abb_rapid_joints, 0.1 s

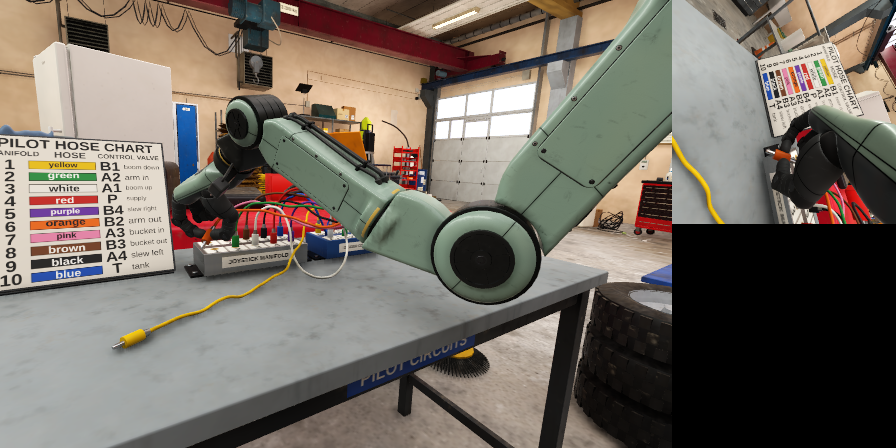R joints -20 26 95 -14 -73 -18, 740 175 955, 30 -33 -89, 87 48 11, 0, tips 24 43 128, 29 70 130, 8 54 75, -13 52 67. Torso joints 650. Camera 133 435 1100, 71 -68 -18, -69 -73 4
MoveAbsJ [-19.7,25.5,95.2,-14.2,-72.9,-18.5], vmax, fine, tool0;
g_MoveTo 0.1;
Set_thumb [23.5,43.1,127.8];
Set_index [28.9,70.3,130.0];
Set_middle [8.1,54.2,75.4];
Set_ring [-13.5,52.3,67.2];
Set_torso [649.7];

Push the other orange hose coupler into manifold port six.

MoveAbsJ [-20.3,29.1,87.7,-23.5,-63.1,-25.4], vmax, fine, tool0;
g_MoveTo 0.0;
Set_thumb [27.5,65.1,115.8];
Set_index [28.9,50.3,118.0];
Set_middle [8.1,54.6,75.2];
Set_ring [-13.5,52.3,67.3];
